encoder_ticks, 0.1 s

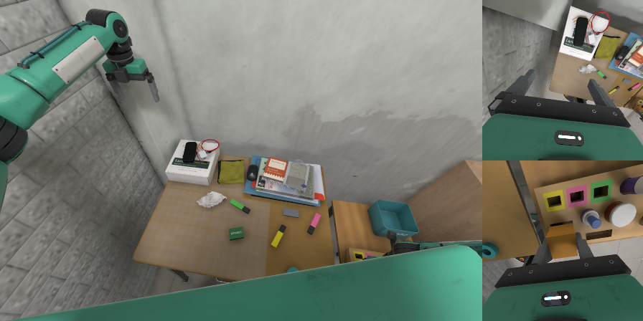R joints 40 87 -111 119 33 -36 82, 195 -472 82, 1 0 -100, -31 -95 0, 49. L joints 87 26 -75 56 79 -100 17, 772 246 474, 1 1 -100, -20 -98 -1, 110. Torso joints 813. Base. Head -8 50. Camera 131 -13 858, 63 -9 -77, -15 -99 0
2505,3043,781,3406,2418,1640,2976,49,3042,2340,1198,2686,2950,908,2246,110,813,0,0,2048,1953,2621

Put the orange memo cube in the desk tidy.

2502,3035,781,3395,2419,1645,2972,40,3042,2340,1198,2686,2950,908,2245,110,813,0,0,2048,1953,2621
